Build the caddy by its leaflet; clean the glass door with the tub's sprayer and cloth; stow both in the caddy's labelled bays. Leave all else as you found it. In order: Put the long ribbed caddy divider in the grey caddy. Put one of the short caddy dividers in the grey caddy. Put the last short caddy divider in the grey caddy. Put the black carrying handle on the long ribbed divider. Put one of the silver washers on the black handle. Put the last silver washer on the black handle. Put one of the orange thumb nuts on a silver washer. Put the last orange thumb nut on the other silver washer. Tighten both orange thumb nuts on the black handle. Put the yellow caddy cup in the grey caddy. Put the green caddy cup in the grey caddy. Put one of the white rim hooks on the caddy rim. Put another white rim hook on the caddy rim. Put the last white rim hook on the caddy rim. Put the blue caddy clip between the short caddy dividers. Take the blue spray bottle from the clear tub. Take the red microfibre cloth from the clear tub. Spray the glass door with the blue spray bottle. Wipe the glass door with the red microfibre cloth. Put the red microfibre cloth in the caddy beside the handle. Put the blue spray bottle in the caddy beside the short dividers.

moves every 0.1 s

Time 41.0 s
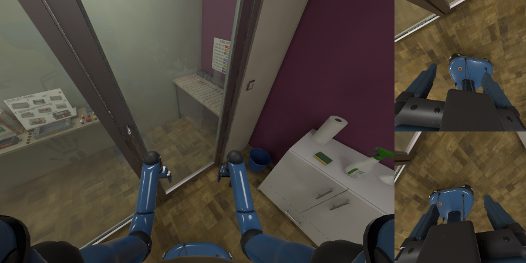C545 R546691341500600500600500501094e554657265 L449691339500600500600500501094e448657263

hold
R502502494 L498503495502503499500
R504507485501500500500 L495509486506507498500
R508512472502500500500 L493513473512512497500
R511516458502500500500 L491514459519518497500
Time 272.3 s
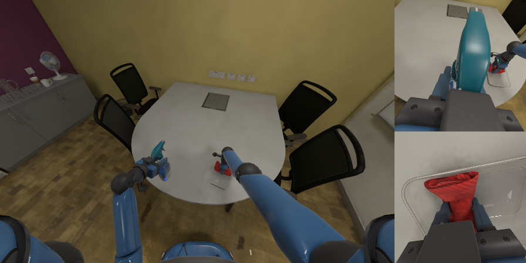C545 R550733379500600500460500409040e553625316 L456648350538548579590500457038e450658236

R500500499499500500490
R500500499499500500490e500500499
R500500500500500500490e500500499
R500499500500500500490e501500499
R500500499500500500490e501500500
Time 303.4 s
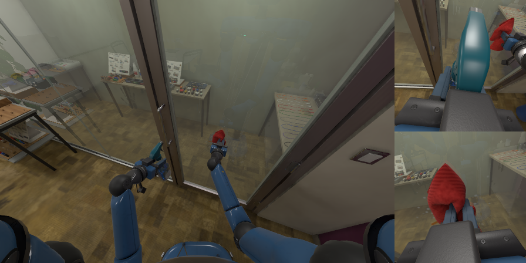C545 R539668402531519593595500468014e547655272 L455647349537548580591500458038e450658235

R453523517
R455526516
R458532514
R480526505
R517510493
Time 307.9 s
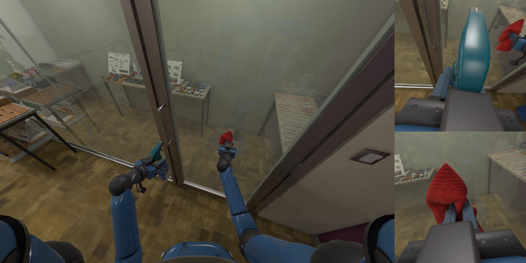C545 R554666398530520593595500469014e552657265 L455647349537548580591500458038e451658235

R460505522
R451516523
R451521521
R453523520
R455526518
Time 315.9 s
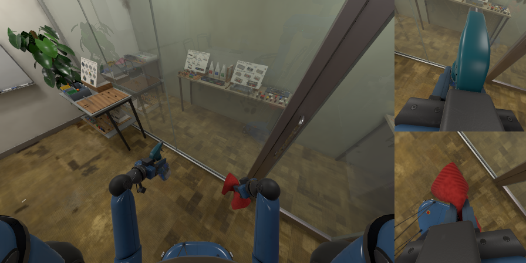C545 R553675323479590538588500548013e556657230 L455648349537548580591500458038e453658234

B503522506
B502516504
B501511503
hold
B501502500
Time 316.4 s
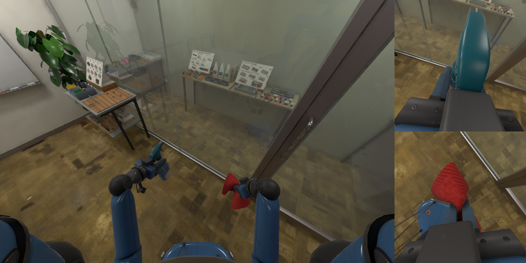C545 R553674323479590538588500548013e554657230 L455648349537548580591500458038e451658234

B503504500
B505508500
B506511500
B509515500
B511518501
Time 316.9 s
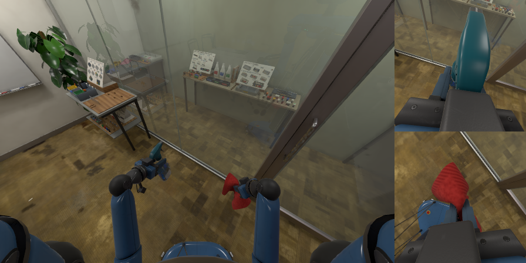C545 R553675324479590539588500548013e554657230 L455647349537548580591500458038e451658234

B513521501
B515525500
B518528500
B519531501
B521534501
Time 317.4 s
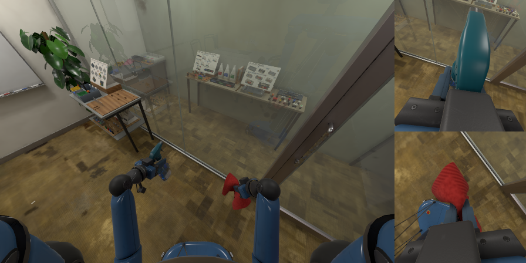C545 R553675323479590538588500548013e555657229 L454647349537548580591500458038e452658234

B523537501
B525540501
B526543501
B528545501
B529548501
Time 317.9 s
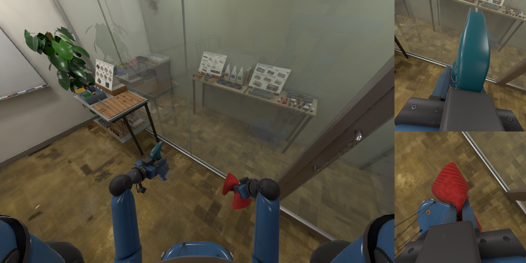C545 R553675324479590538588500548013e556657229 L455647349537548580591500458038e453658233

B531550501
B532552501
B533554501
B534556501
B535558501
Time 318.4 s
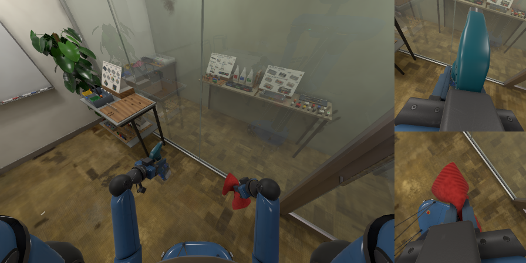C545 R553675324479590538588500548013e556657229 L455647349537548580591500458038e454658233

B536559501
B537560501
B538561502
B538562502
B538562501
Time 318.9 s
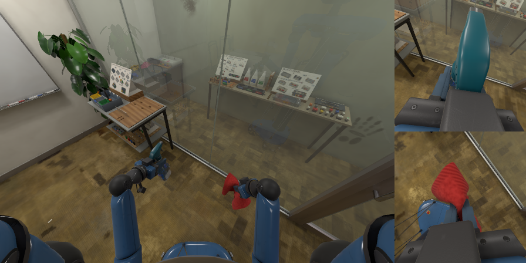C545 R553675323479590538588500548013e557657228 L455647349537548580591500458038e454658232

B539563501
B539564501
B539564502
B539563502
B539563501
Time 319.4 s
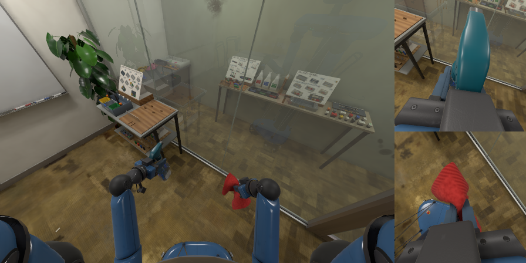C545 R553675323479590538588500548013e557657228 L455647349537548580591500458038e454658232

B539563501
B538562501
B537561501
B537560501
B536559502
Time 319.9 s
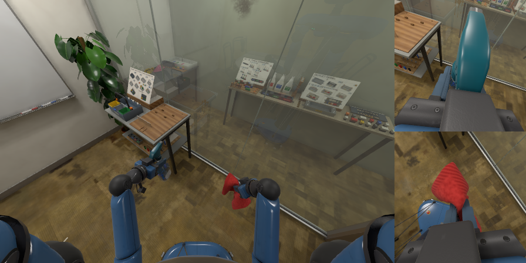C545 R553675323479590538588500548013e557657228 L455647349537548580591500458038e454658233

B535557502
B534556501
B533554501
B532552501
B531550501
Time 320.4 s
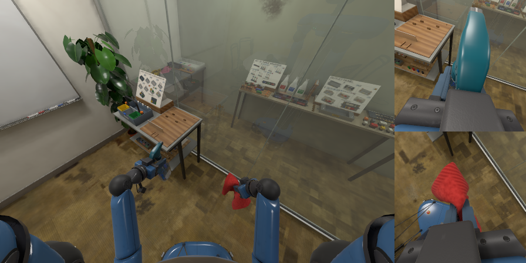C545 R553675323479590538588500548013e556657229 L455647349537548580591500458038e454658233

B529547501
B527545501
B526542501
B525540501
B523536501
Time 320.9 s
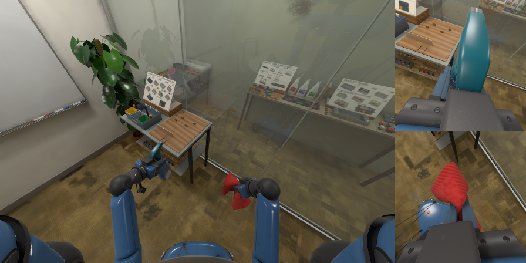C545 R553675323479590538588500548013e556657229 L455647349537548580591500458038e453658233

B520533501
B518531501
B517528500
B515524500
B513521500
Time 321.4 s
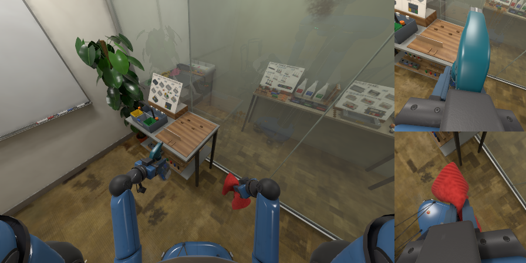C545 R553675323479590538588500548013e555657229 L455648349537548580591500458038e452658234

B511518501
B509514501
B506510500
B504507500
hold
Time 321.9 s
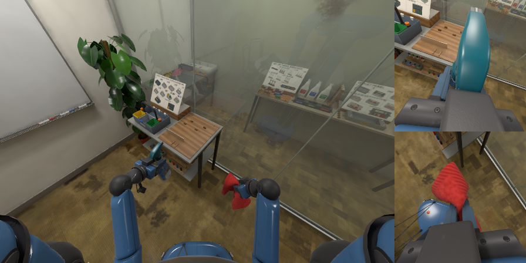C545 R553675323479590538588500548013e554657230 L455648349537548580591500458038e451658234

B502502500
B504505499
B508511498
B512517498
B515523498
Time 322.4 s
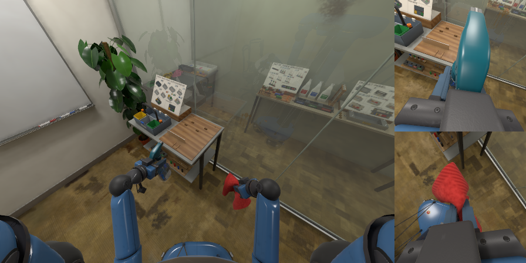C545 R552675324478590539588500548013e553657230 L454647349537548580591500458038e451658234

B519527498
B522532497
B525536496
B528540495
B531544495
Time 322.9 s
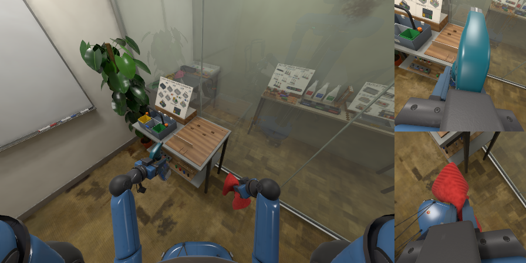C545 R553675324479590539588500548013e555657229 L454647349537548580591500458038e452658233

B534548495
B536551495
B537553495
B539556494
B541557494
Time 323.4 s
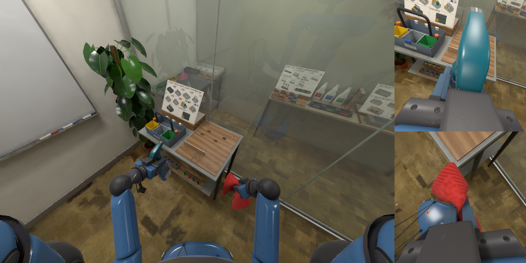C545 R553675324479590538588500548013e556657228 L455647349537548580591500458038e454658232

B541558494
B541559494
B541559493
B541558493
B540557494
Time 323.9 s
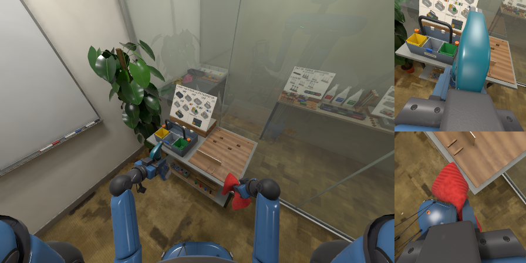C545 R553675323479590538588500548013e557657228 L455648349537548580591500458038e454658232

B539556494
B538554494
B536551495
B534548495
B531545495
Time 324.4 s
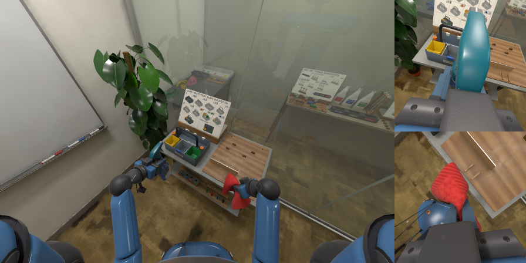C545 R553675323479590538588500548013e556657228 L455648349537548580591500458038e454658232

B529541496
B526537496
B523532496
B519528497
B516523498
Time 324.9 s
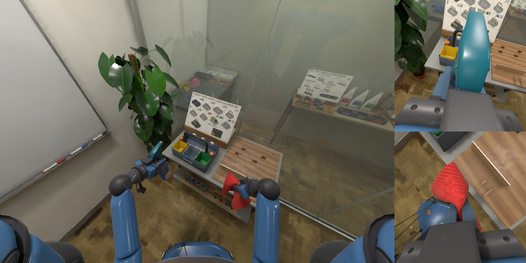C545 R553675323479590538588500548013e555657229 L455648349537548580591500458038e452658233

B512517498
B508512499
B504507500
B503503499
B505505495
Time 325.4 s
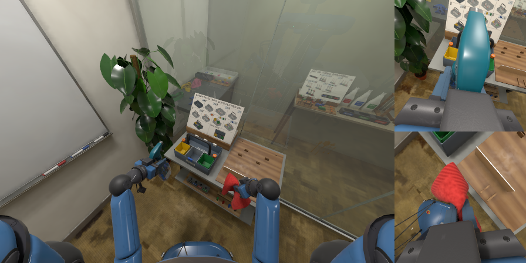C545 R553674324479590538588500548013e554657231 L455647349537548580591500458038e451658235

B511511490
B518518485
B524524480
B528530476
B533534472
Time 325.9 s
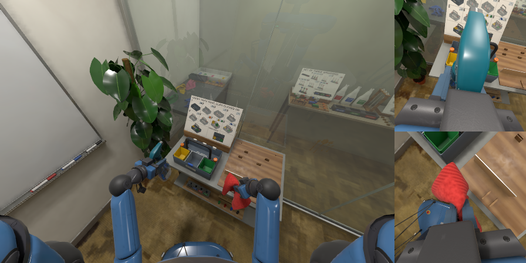C545 R553675323479590538587500549013e555657229 L455647349537548580591500458038e453658232

B536537469
B539539466
B540540465
B541540465
B541541465
